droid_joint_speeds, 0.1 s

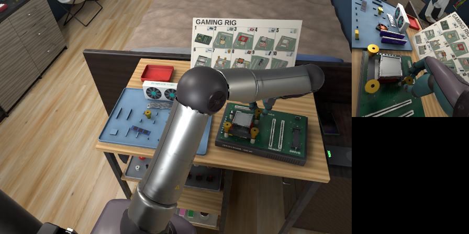R joints 25 37 -17 74 49 78 -107, 555 -206 107, 0 0 -100, 58 81 0, 18, tips 15 30 125, 24 63 126, 6 63 126, -10 40 66, -21 39 59. Torso joints 561. Base. Camera -109 -193 774, 62 28 -73, 33 -94 -8

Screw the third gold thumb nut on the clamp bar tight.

[0.00, 0.00, 0.00, 0.00, 0.00, 0.00, 0.00, 0.99, 0.012, 0.085, -0.051, -0.004, -0.051, -0.020, -0.004, -0.046, -0.024, 0.000, 0.000, 0.000, 0.000, 0.000, 0.000, 0.000, 0.000, 0.000, 0.00]
